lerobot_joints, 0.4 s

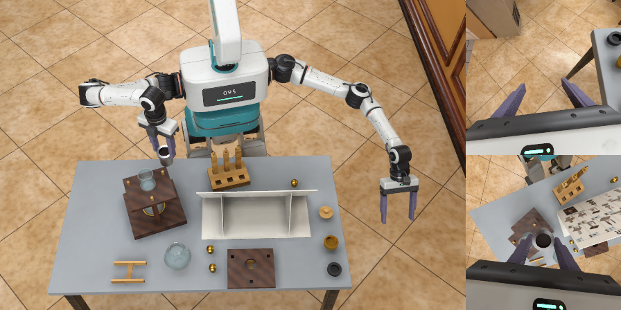R joints 139 55 -102 102 -55 111 -89, 367 -275 357, -1 1 -100, 65 76 1, 57. L joints 76 58 -77 54 -91 57 -11, 650 534 71, 50 -4 -86, -7 -100 0, 96. Torso joints 248. Base. Camera 1440 -228 1655, -61 11 -79, 20 98 -2
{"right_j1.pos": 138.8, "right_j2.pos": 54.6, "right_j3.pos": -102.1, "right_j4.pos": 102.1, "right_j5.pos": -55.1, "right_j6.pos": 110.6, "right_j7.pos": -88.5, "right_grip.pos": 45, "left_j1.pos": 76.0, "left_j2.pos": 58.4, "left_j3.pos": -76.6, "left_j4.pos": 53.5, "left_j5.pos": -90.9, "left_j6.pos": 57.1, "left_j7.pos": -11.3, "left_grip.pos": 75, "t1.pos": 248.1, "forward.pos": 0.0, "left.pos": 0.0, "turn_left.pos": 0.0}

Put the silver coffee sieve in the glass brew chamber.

{"right_j1.pos": 143.7, "right_j2.pos": 60.6, "right_j3.pos": -109.1, "right_j4.pos": 97.6, "right_j5.pos": -59.7, "right_j6.pos": 114.5, "right_j7.pos": -100.4, "right_grip.pos": 37, "left_j1.pos": 76.0, "left_j2.pos": 58.4, "left_j3.pos": -76.7, "left_j4.pos": 53.6, "left_j5.pos": -90.9, "left_j6.pos": 57.1, "left_j7.pos": -11.2, "left_grip.pos": 75, "t1.pos": 247.9, "forward.pos": 0.0, "left.pos": -0.1, "turn_left.pos": 0.0}
